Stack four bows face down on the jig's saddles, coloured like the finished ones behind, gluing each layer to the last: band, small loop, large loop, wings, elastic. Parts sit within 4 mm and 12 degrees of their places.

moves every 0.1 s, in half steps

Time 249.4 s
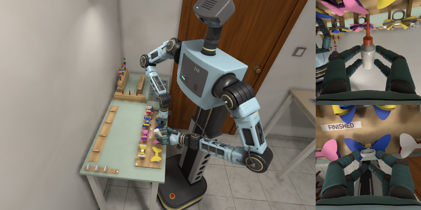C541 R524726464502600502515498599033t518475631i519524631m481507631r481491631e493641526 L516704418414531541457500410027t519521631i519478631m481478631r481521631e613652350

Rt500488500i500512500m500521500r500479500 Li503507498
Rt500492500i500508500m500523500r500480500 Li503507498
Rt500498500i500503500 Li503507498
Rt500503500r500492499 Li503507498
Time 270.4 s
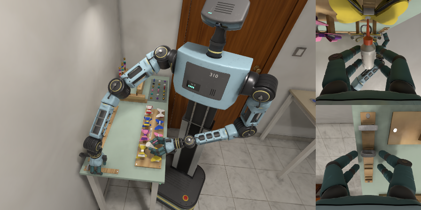C541 R433736379500600500508500600045t518469631i519531631m481530631r481470631e460634433 L506715402405531500500500400027t519521631i519478631m481478631r481521631e628666406

Li503507498
Rt500505500i500494500r500505500 Li503507498
Rt500505500i500494500m500494500r500505500 Li503507498
Rt500505500i500494500m500494500r500505500 Li503507498
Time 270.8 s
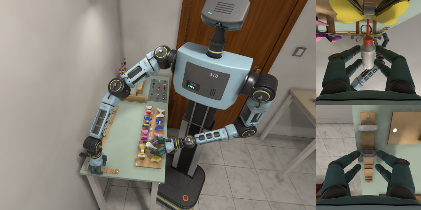C541 R433736379500600500508500600033t518475631i519525631m481524631r481475631e460634433 L506715402405531500500500400027t519521631i519478631m481478631r481521631e628666406

Rt500505500i500494500m500494500r500505500 Li503507498
Rt501500500i500499500m500494500r500505500 Li503507498
Ri500499499m500494500r500505500 Li503507498
Rm500494500r500505500 Li503507498
